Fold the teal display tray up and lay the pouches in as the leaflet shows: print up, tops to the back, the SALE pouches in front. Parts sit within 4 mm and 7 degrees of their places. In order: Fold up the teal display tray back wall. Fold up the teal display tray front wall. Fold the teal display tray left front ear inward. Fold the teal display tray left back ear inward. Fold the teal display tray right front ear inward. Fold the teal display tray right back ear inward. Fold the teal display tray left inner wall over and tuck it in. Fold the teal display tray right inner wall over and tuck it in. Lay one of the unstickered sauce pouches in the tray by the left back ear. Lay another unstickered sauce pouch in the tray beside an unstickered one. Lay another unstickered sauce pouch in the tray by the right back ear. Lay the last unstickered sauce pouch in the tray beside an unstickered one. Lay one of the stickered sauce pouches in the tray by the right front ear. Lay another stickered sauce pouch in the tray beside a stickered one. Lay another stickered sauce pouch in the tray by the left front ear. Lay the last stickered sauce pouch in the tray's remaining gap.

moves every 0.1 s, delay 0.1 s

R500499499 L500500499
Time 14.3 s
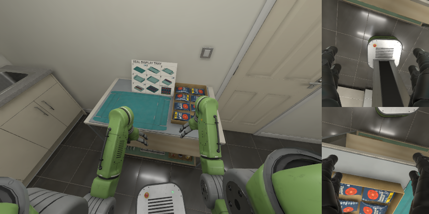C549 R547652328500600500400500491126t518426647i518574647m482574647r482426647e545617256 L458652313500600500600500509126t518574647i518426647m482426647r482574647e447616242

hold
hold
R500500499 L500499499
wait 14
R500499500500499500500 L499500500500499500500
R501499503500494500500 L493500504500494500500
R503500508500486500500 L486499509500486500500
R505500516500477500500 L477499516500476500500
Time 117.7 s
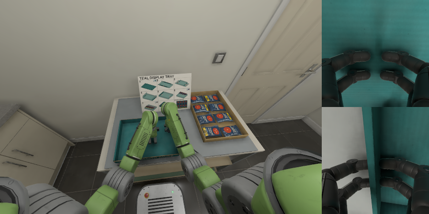C549 R521681350518598502402518492007t518490625i518513625m482514628r482492627e534636279 L482685336500600501490499599016t519516628i518485627m482485627r482516628e455631264

R498507500499499502500t500503498
R498508500499499502500t500503499i499489495
R498508500
R498508500499499500500i500488494m500491495r500517490
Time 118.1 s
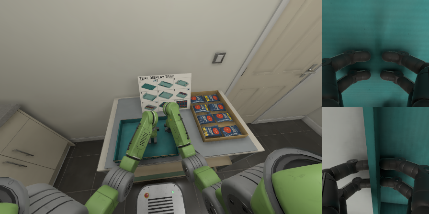C549 R521682351514599502401514492007t518490624i518513625m482514628r482491626e535637279 L482685336500600501490499599016t519517628i518485627m482485627r482516628e455631264

hold
hold
R499501502500500500500r500517490
hold
hold
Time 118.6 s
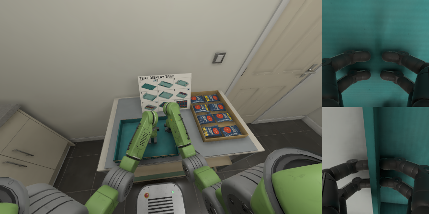C549 R521682350513599502401514492007t518490624i518513625m482513628r482491626e535637278 L482685336500600501490499599016t519517628i518485627m482485627r482516628e455631264

hold
R499500501500500500500
hold
R499501501t500503498
hold
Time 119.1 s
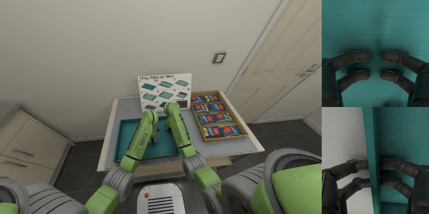C549 R521682350513599502401513493007t518490625i518513625m482514628r482492626e536637278 L482685336500600501490499599016t519517628i518485627m482485627r482516628e455631264

R499500500500500500500
hold
Rr500516489
hold
Rt500503500i500490495m500492496r500513492
Rt500501499i500496498m500497498r500506497
Rt500499500i500501500m500501500r500500501
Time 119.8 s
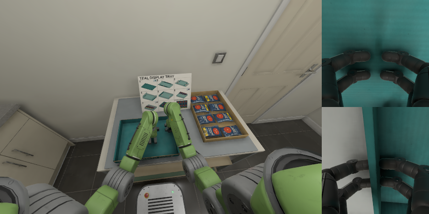C549 R521682350512599502401513493007t518490625i518513625m482514629r482492627e536637278 L482685335500600501490499599016t519516628i518485627m482485627r482516628e455631264

Rr500499500
Rt500498500i500502500m500502500r500498500
Rt500498500i500502500m500502500r500498500
Rt500497500i500503500m500503500r500497500
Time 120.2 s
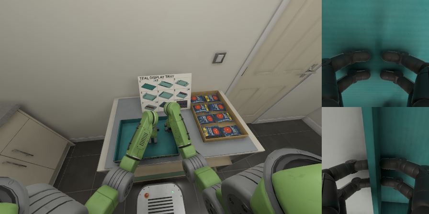C549 R521681350513599502401513493010t518488625i518514625m482515629r482490627e536637278 L482685335500600501490499599016t519516628i518485627m482485627r482516628e455631264

Ri500501500m500502500
Ri500499500
Rt500497502i500500502m500501501r500495501
Rt500496504i500502503m500502501r500494502
Rt500496505i500504504r500494503
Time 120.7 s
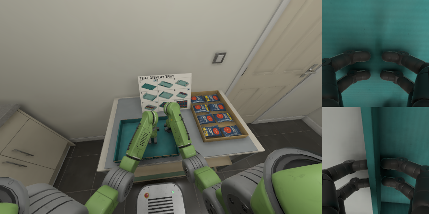C549 R521682350513599502401513493014t518485625i518515626m482518629r482487627e536637278 L482685335500600501490499599016t519516628i518485627m482485627r482516628e455631264

Rt500497503m500502501
R500504500499499499500t501498502
R499507500499498499500i500501501r500499501
R499503500499499502500i500501501
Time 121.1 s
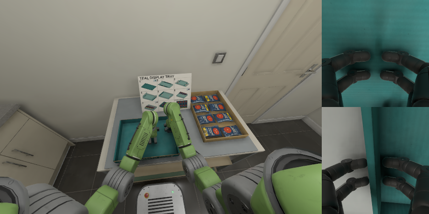C549 R521682350513599501401513492022t518481630i518519630m482520630r482481630e536637278 L482685335500600501490499599016t519517628i518485627m482485627r482516628e455631264

R499497500499500505500r500499500
R500494500500500507500
R501494500500500507500
hold
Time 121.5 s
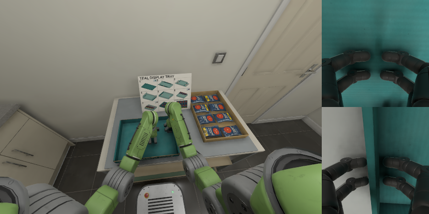C549 R521682350507600501401507491023t519480630i518520630m482520630r482480630e537637278 L483685335500600501490499599016t519516628i518485627m482485627r482516628e455631263

hold
hold
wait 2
R500501501
hold
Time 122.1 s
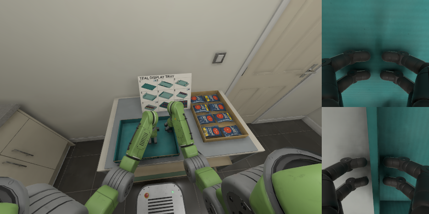C549 R521681350504600501400504491023t519480630i518520630m482520630r482480630e537637278 L482685335500600501490499599016t519516628i518485627m482485627r482516628e455631264

hold
hold
R500493500499500504500 L498507497
R500485500499500507500 L498502497
R500475500499500512500 L498492497
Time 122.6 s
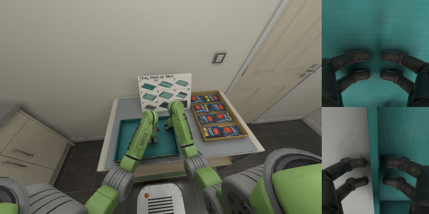C549 R521680350502600500400502491023t519480630i518520630m482520630r482480630e538637278 L482685335500600501490499599016t519517628i518485627m482484628r482516628e455631263

R498470499498500515500 L498480497
R490474497498500513500e505488504 L497466498i500498501m500498501e500495501
R482484496499500509500 L493460497
R482498497500500505500 L480462494
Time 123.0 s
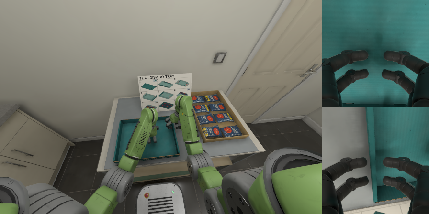C550 R519670349484599498402484491023t519480630i518520630m482520630r482480630e540634278 L482677334500600500490500599023t519520631i518481630m482481630r482519630e455629262

R487509498 L465467491
R493514499 L452471489499499500500
R497513499 L446475489499495500500
R499513498r500499501 L442481490499485501500
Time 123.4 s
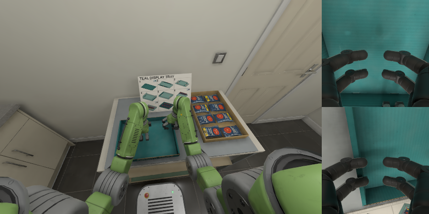C549 R513671349479598498403479491023t519481629i518520630m482520630r482481629e539635278 L468662331501600500489500599024t519520631i518480631m482480631r482519630e451623259

R500513498t500498502r500498502e501506498 L440488492499474501500e488485490
R500511498499500500500t500497504r500497503 L439494495499466501500
R499507498499500499500t499496505r500496504 L438496496499462501500
R500497498499500496500t499495506r500496505 L438496495499460501500
